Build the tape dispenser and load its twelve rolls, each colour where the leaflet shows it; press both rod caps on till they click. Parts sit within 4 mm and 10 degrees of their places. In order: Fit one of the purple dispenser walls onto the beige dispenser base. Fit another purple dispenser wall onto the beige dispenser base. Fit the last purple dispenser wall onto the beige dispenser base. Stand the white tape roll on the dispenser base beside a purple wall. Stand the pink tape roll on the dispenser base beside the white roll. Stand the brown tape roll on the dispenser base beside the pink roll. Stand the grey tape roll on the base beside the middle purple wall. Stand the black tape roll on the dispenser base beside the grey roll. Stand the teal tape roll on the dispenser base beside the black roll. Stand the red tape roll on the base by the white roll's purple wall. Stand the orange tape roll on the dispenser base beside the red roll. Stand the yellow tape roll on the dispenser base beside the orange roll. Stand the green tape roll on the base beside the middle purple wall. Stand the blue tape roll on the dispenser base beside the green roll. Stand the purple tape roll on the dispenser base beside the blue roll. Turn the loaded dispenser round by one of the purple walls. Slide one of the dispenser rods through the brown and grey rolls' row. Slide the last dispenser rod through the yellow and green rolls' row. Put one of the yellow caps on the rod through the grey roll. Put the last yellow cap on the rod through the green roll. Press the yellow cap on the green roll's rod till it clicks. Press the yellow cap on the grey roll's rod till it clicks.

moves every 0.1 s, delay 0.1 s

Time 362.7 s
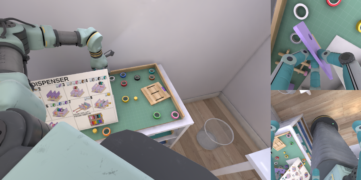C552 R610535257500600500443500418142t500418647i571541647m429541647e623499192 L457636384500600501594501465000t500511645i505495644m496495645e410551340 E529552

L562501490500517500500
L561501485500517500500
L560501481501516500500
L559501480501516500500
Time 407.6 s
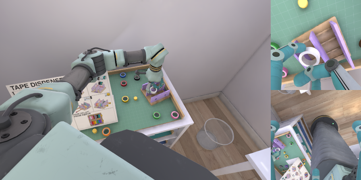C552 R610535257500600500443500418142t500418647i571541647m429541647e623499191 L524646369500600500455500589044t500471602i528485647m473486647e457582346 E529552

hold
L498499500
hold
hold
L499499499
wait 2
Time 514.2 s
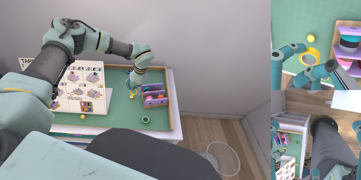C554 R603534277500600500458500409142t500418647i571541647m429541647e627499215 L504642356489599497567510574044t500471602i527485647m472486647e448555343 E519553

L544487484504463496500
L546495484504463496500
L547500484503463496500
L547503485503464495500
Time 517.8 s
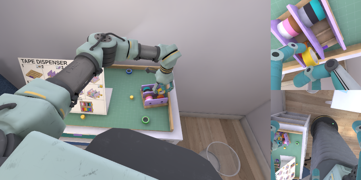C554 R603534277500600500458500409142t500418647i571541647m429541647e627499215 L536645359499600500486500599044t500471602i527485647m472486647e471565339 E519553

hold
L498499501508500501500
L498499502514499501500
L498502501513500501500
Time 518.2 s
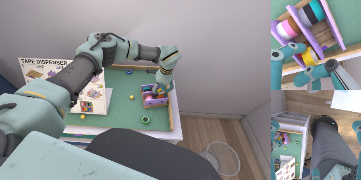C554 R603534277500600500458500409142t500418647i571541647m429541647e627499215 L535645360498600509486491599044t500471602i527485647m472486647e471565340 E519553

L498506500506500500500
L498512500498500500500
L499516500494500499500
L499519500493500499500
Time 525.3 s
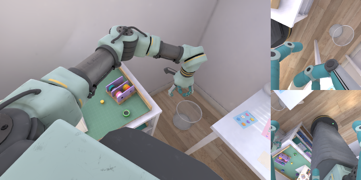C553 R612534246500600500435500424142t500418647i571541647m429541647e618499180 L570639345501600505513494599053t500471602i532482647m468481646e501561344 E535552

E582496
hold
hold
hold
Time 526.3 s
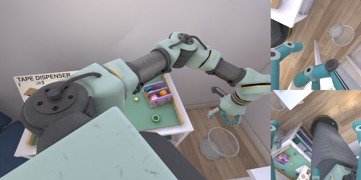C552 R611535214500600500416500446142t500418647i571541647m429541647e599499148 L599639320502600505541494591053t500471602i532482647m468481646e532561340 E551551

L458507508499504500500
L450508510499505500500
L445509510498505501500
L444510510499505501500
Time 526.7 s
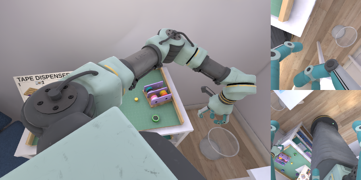C552 R611535214500600500416500446142t500418647i571541647m429541647e599499148 L584642323503600504545495589053t500471602i532482647m468481646e519562351 E551551

L443510510499505501500
L443510510499505501500
L444510510498505501500
L444510510498505501500
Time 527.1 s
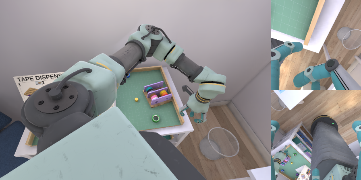C552 R612535214500600500416500446142t500418647i571541647m429541647e599499148 L564646327502600503551497586053t500471602i532482647m468481646e502563359 E551551

L444510510499505501500
L444510510499505501500
L446510510499505501500
L450510509499505501500
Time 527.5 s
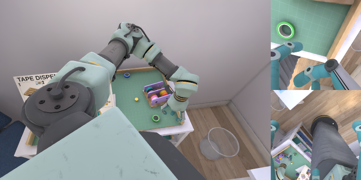C552 R612535214500600500416500446142t500418647i571541647m429541647e599499148 L543650331501600501556499583053t500471602i532482647m468481646e484564364 E551551

L463513506
L477516503500502501500
L490513501
hold
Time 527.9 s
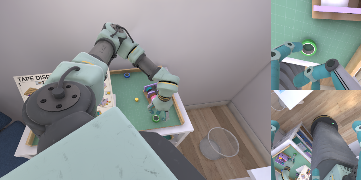C552 R612534214500600500416500446142t500418647i571541647m429541647e600499148 L531656333500600500560500580053t500471602i532482647m468481646e476567365 E551551

hold
hold
hold
hold
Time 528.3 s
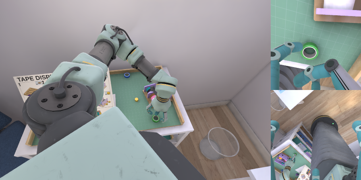C552 R612535214500600500416500446142t500418647i571541647m429541647e599499148 L530657333500600500560500580053t500471602i532482647m468481646e476567365 E551551

hold
hold
L500499499
hold
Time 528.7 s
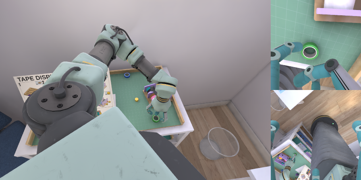C552 R612535214500600500416500446142t500418647i571541647m429541647e599499148 L531656333500600500560500580053t500471602i532482647m468481646e476567365 E551551

hold
hold
L499506500
L499513500499500500500
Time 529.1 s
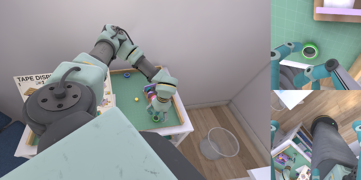C552 R612535214500600500416500446142t500418647i571541647m429541647e599499148 L531657333500600500560500580053t500471602i532482647m468481646e476567365 E551551

L499517500e505508498
L499515500
L499510499
hold
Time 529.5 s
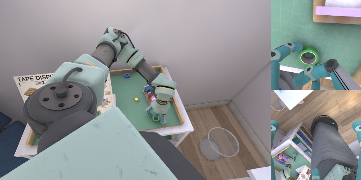C552 R612535214500600500416500446142t500418647i571541647m429541647e599499148 L531663333500600499560501580053t500471602i532482647m468481646e477570364 E551551

hold
L499498500
hold
hold
hold
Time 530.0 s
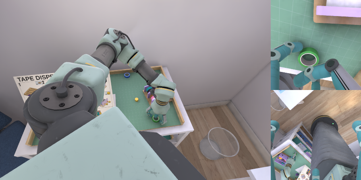C552 R612535214500600500416500446142t500418647i571541647m429541647e599499148 L531663333500600499560501580053t500471602i532482647m468481646e477570364 E551551

Li492504499m508505500
hold
Li494503500
Li496502500m504502500
Li493503500m506502500
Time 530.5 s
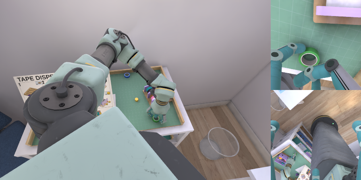C552 R612535214500600500416500446142t500418647i571541647m429541647e599499148 L531663333500600499560501580045t500471602i527485647m473486647e477570364 E551551

Li491504499m509502499
Li489504498m511501498
Li488503497m512501497
Li486501495m514500495
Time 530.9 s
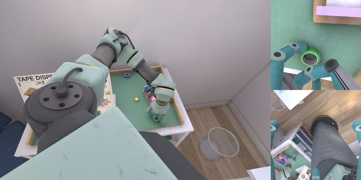C552 R612535214500600500416500446142t500418647i571541647m429541647e599499148 L531663333500600499560501580042t500471602i526487648m474486648e477570364 E551551

hold
hold
hold
hold
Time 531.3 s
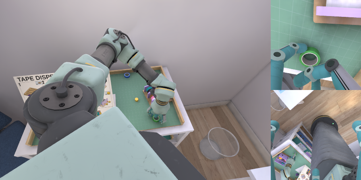C552 R612535214500600500416500446142t500418647i571541647m429541647e599499148 L531663333500600499560501580042t500471602i526487647m474485647e477570364 E551551

L499486500i498499500m502501500
L500473503500498500500i499499500m501500500
L501462515500490500500
L502460528500481500500i498501499
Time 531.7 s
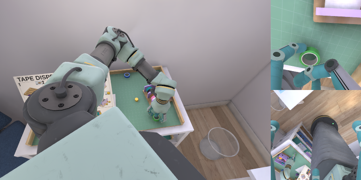C552 R612535214500600500416500446142t500418647i571541647m429541647e599499148 L531657334500600499559500581044t500471602i527486647m473485647e475566365 E551551

L504461539500474500500
L505466545500470500500
L506476551500469500500
L507486555500469500500
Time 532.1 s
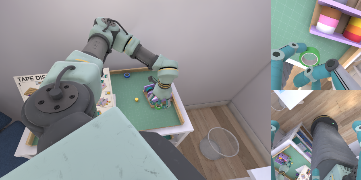C552 R612535214500600500416500446142t500418647i571541647m429541647e600499148 L533644349500600499529500596044t500471602i527487647m473485647e469559366 E551551

L507495557500470500500
L507499557500471500500
L506500555501472500500
L506501551501474500500e517501500
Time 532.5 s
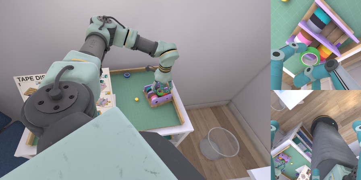C552 R612535214500600500416500446142t500418647i571541647m429541647e599499148 L536642370500600499490501599044t500471602i527487647m473485647e469560366 E551551

L504505539501480500500e515505499
L503509525501487500500e515507499
L501508511501493500500
hold
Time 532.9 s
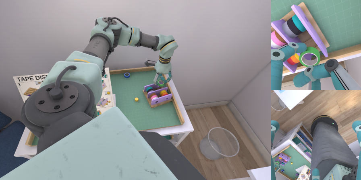C552 R612534214500600500416500446142t500418647i571541647m429541647e599499148 L537645384500600499466501594044t500471602i527487647m473485647e474561366 E551551

hold
hold
hold
L499505499498501499500
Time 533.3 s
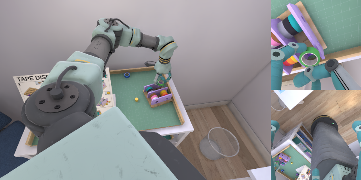C552 R612534214500600500416500446142t500418647i571541647m429541647e599499148 L538645384500600500465500594044t500471602i527487647m473485647e474561366 E551551

L499511499496501498500
L499515499494501498500
L499516500494500498500
L498516501494500498500
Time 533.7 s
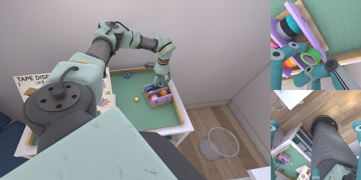C552 R612534214500600500416500446142t500418647i571541647m429541647e599499148 L537650384502600493466507594044t500471602i527487647m473485647e475565365 E551551

L497514503495500497500
L497510505496500498500
L497505505497500498500
L498502504498500499500
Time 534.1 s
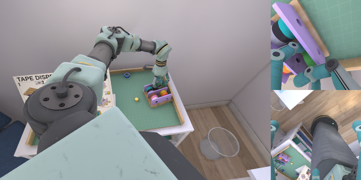C552 R612534214500600500416500446142t500418647i571541647m429541647e599499148 L537655386505599488466513593044t500471602i527487647m473485647e475568365 E551551

L499500500
L501499495503500501500
L502498490506500502500
L503498487508500503500
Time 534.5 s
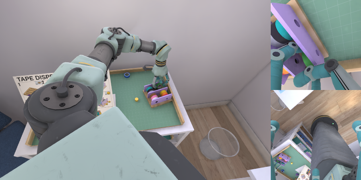C552 R612534214500600500416500446142t500418647i571541647m429541647e599499148 L537656385504599490466511593044t500471602i527487647m473485647e475568365 E551551

L504499486508500503500
L504502489506500503500
L502504492504500502500
L501503496
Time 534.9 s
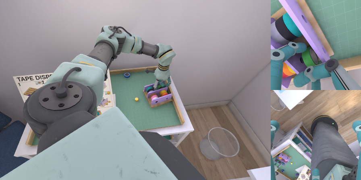C552 R612534214500600500416500446142t500418647i571541647m429541647e599499148 L539656381500600498466502594044t500471602i527487647m473485647e476568365 E551551

L499501497501500500500
L499499499
hold
hold
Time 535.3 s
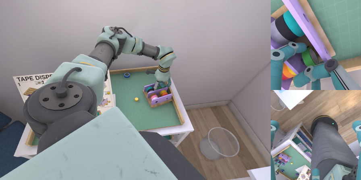C552 R612534214500600500416500446142t500418647i571541647m429541647e599499148 L539657381500600499466501594044t500471602i527487647m473485647e476568365 E551551

Li503498500m497498500
hold
Li503498500m497498500
Li503498500m497498500
Li502497499
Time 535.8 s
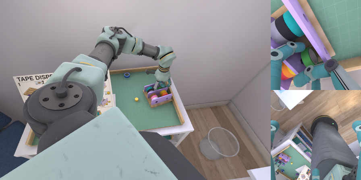C552 R612534214500600500416500446142t500418647i571541647m429541647e599499148 L539657381500600499466501594050t500471602i531485647m469483648e476568365 E551551

Li502497500m498499499
Lm499499499
hold
Li500499500
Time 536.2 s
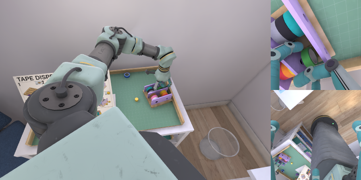C552 R612534214500600500416500446142t500418647i571541647m429541647e599499148 L539657381500600499466501594053t500471602i532482647m468482647e476568365 E551551

hold
hold
L499486499
L498474500
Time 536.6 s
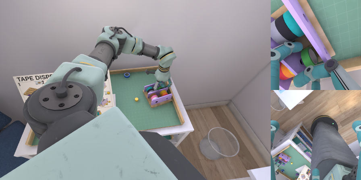C552 R612534214500600500416500446142t500418647i571541647m429541647e599499148 L539656381500600499466501594053t500471602i532482647m467481647e476567365 E551551

L490466505500498500500
L480468511500497500500
L467475520500495500500
L458482526500494500500
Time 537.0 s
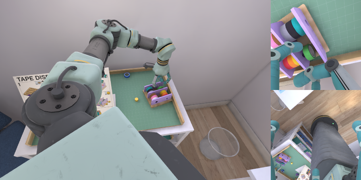C552 R612534214500600500416500446142t500418647i571541647m429541647e599499148 L532645385500600499463501593053t500471602i532481647m467481647e468561366 E551551

L453487530500493500500
L452489531500493500500
L453492531500493500500
L453496530500492500500
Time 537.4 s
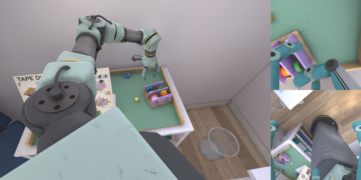C552 R612534214500600500416500446142t500418647i571541647m429541647e600499148 L515641396501600499454501589053t500471602i532481647m467481647e456558365 E551551

L454505530501492501500
L454512529501492501500
L455518529501493501500e492506497
L455518528500493500500e497507499
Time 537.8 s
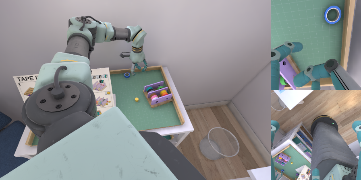C552 R612534214500600500416500446142t500418647i571541647m429541647e600499148 L498645408500600500446500584053t500471602i532481647m467481647e449560364 E551551

L457518527500493500500
L461518525501494500500
L471519517501496500500
L483519510501497500500
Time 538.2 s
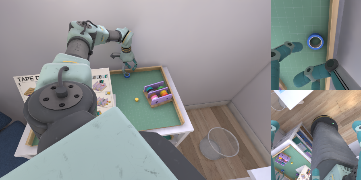C552 R612534214500600500416500446142t500418647i571541647m429541647e600499148 L484653418500600500439500580053t500471602i532481647m467481647e449564363 E551551

L493513503
hold
hold
hold
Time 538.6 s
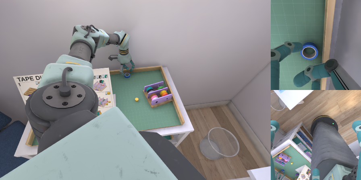C552 R612534214500600500416500446142t500418647i571541647m429541647e600499148 L482657419500600500438500579053t500471602i532481647m467481647e451566363 E551551

hold
hold
hold
L500498498
hold
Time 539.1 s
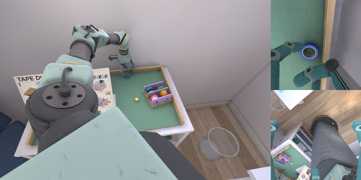C552 R612534214500600500416500446142t500418647i571541647m429541647e600499148 L482657419500600500438500579053t500471602i532481647m467481647e451566363 E551551

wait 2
L500505498
L500511498
L501516498
L500515499
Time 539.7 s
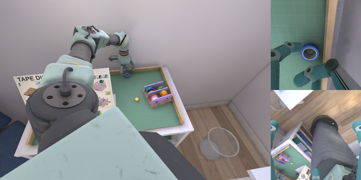C552 R612534214500600500416500446142t500418647i571541647m429541647e600499148 L482659418500600500438500579053t500471602i532481647m467481647e452569363 E551551

hold
L499503499
hold
L500498498
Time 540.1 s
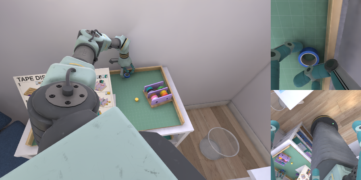C552 R612534214500600500416500446142t500418647i571541647m429541647e600499148 L482663418500600500438500579053t500471602i532481647m467481647e454571363 E551551

R499499498
Li492504500m508504500
hold
hold
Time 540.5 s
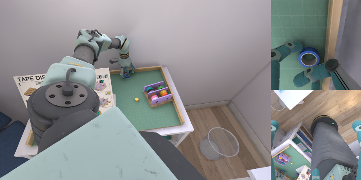C552 R612534214500600500416500446142t500418647i571541647m429541647e600499148 L482663418500600500438500579048t500471602i529483647m471483647e454570363 E551551

Li496503500m505503500
Li494503498m507503499
Li491504497m509504498
Li489503496m511503497
